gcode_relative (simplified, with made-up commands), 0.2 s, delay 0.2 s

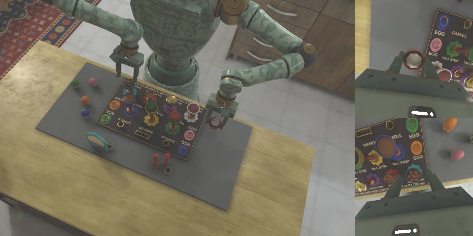R 408 -63 133, 27 1 -96, 1 -100 0, 62. L 443 339 106, 27 0 -96, 0 -100 0, 50. Base. Camera 1069 330 1096, -50 -12 -86, -37 92 9

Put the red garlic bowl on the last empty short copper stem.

T1 G91 G1 X20.9 Y-22.3 Z-6.4 A0.1 B0.1 C4.7 S61.9
T2 G91 G1 X1.0 Y-41.7 Z16.8 A0.0 B0.0 C0.0 S47.6
